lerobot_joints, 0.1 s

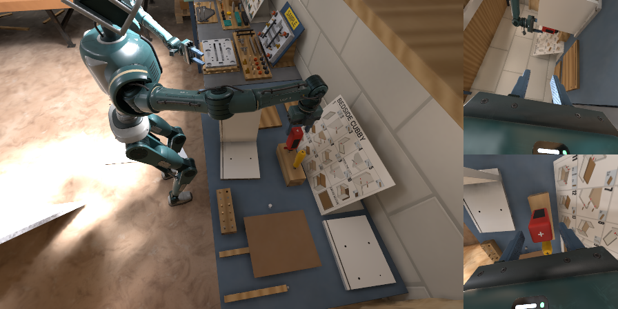R joints 106 44 -114 36 106 -92 -86, 572 -501 1046, -1 -2 -100, 97 -23 0, 70. L joints 64 77 -98 131 -124 -20 95, 382 109 1030, 47 -88 1, 1 0 -100, 42. Torso joints 407. Base. Camera 115 -883 1712, 22 49 -85, 92 -40 1
{"right_j1.pos": 105.9, "right_j2.pos": 43.5, "right_j3.pos": -113.8, "right_j4.pos": 36.3, "right_j5.pos": 105.5, "right_j6.pos": -92.0, "right_j7.pos": -86.0, "right_grip.pos": 64, "left_j1.pos": 64.2, "left_j2.pos": 76.6, "left_j3.pos": -97.7, "left_j4.pos": 131.4, "left_j5.pos": -123.7, "left_j6.pos": -20.2, "left_j7.pos": 95.5, "left_grip.pos": 38, "t1.pos": 406.8, "forward.pos": 0.0, "left.pos": 0.0, "turn_left.pos": 0.0}

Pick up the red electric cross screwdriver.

{"right_j1.pos": 103.9, "right_j2.pos": 44.6, "right_j3.pos": -116.1, "right_j4.pos": 38.7, "right_j5.pos": 107.4, "right_j6.pos": -88.0, "right_j7.pos": -85.6, "right_grip.pos": 63, "left_j1.pos": 64.1, "left_j2.pos": 76.6, "left_j3.pos": -97.7, "left_j4.pos": 131.3, "left_j5.pos": -123.8, "left_j6.pos": -20.3, "left_j7.pos": 95.5, "left_grip.pos": 38, "t1.pos": 407.1, "forward.pos": -0.1, "left.pos": 0.1, "turn_left.pos": 0.0}
